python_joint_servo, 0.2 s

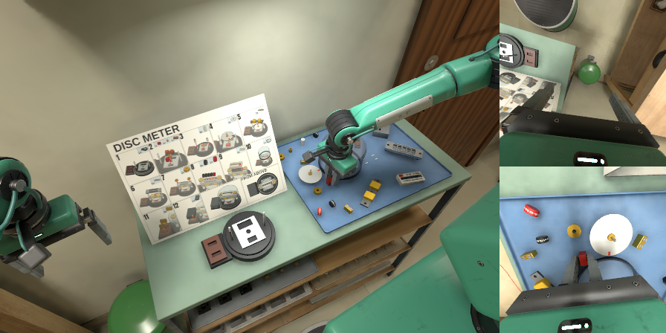R joints 102 44 -119 117 -91 68 -22, 502 -197 26, 0 0 -100, 100 6 0, 19. L joints 117 76 -96 110 -76 107 -144, 479 442 271, -1 -1 -100, 0 100 -1, 110. Torso joints 601. Base. Camera 109 242 763, 59 -26 -76, -48 -87 -7
right.servo_j([1.782, 0.765, -2.071, 2.034, -1.595, 1.190, -0.391])
right.gripper.move(0.019)
left.servo_j([2.034, 1.319, -1.671, 1.913, -1.332, 1.859, -2.518])
left.gripper.move(0.110)
torso.move(0.601)
base.move(0.000, 0.000, 0.000)

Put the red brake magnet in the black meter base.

right.servo_j([1.783, 0.766, -2.070, 2.033, -1.593, 1.192, -0.394])
right.gripper.move(0.000)
